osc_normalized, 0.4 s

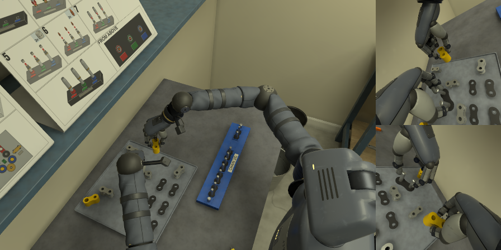R 609 -258 163, 0 0 -100, 88 47 0, 8, tips 16 31 125, 15 62 126, 7 45 65, -10 42 58, -21 41 53. L 606 -124 163, 1 0 -100, -48 88 0, 32, tips 15 -22 124, 24 -68 125, 5 -70 126, -10 -42 59, -21 -41 53. Base. Camera 250 376 1056, 23 -64 -74, -94 -35 1

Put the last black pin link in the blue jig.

[-0.003, -0.004, -0.001, 0.000, 0.000, 0.000, 1.00, 0.000, 0.000, 0.000, 0.000, 0.000, 0.000, 0.000, 0.000, 0.000, 0.000, 0.000, 0.000, 0.000, 0.000, 0.000, 0.002, -0.007, 0.000, 0.000, 0.000, 0.000, 0.64, 0.000, 0.000, 0.000, 0.000, 0.000, 0.000, 0.000, 0.000, 0.000, 0.000, 0.000, 0.000, 0.000, 0.000, 0.000, 0.000, 0.000, -0.336]
